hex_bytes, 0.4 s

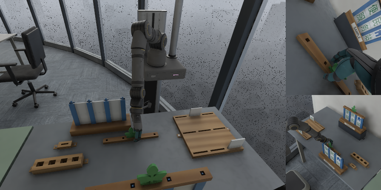R -26 601 509, -20 98 -3, 18 0 -98, 44, tips 13 11 105, 17 67 105, 4 67 105. Base. Camera 625, 1 57 82, 100 -2 0

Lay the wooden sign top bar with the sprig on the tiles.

80580183080080080085F8008158018007F7800800805800800800800
